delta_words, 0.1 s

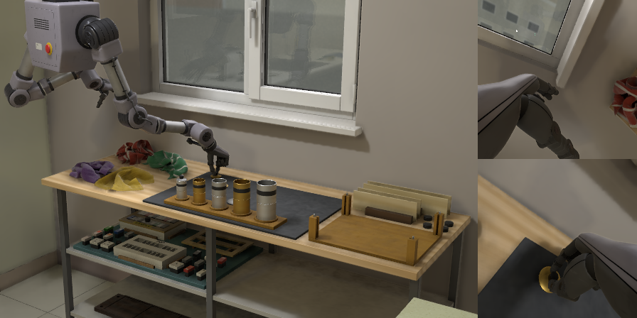R -93 929 2931, 1 100 0, 63 -1 77, 4, tips 14 31 124, 21 57 125, 5 44 70, -11 40 61, -27 38 56. L -612 685 3270, -21 81 56, -65 31 -69, 96, tips 15 12 123, 26 -105 124, 5 -106 125, -16 -106 122, -40 -102 103. Base. Camera 970, 0 28 96, 100 -1 0

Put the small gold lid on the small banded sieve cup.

R left 1 up 10 near 9 cw 2 close 4t503514496i499486495m500500498r500500498l500500499 L right 0
